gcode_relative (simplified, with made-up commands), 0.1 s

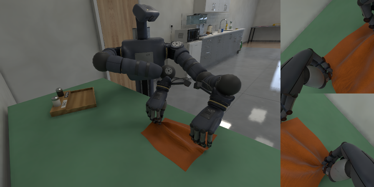R 554 30 50, 0 0 -100, 78 -63 0, 0, tips 15 43 122, 21 55 126, 4 55 124, -12 50 122, -27 52 109. L 694 150 52, 1 -1 -100, -52 86 -1, 0, tips 16 -43 122, 21 -52 125, 5 -44 124, -12 -47 122, -28 -49 109. Base. Camera 1077 -48 444, -90 0 -43, 4 100 -7

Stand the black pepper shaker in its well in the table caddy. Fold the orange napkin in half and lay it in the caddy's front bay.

T1 G91 G1 X-0.1 Y-0.2 Z3.2
T2 G91 G1 X0.1 Y-0.3 Z3.0 A0.2 B0.1 C0.0 S0.0
T2 M100 (middle) -0.1 -2.3 -0.2
T2 M100 (ring) 0.0 -1.5 0.0
T2 M100 (little) -0.1 -2.0 0.0
